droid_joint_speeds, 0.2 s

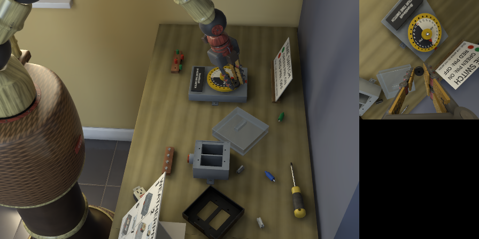R joints -26 42 18 86 0 16 67, 676 310 1002, 27 13 -96, 62 73 27, 26. Torso joints 424. Base. Camera 699 -813 2055, -13 66 -74, 99 14 -5

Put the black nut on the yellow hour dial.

[-0.33, 0.27, -0.19, -0.40, -0.05, 0.76, 0.12, 0.87, 0.000, 0.000, 0.000, 0.00]
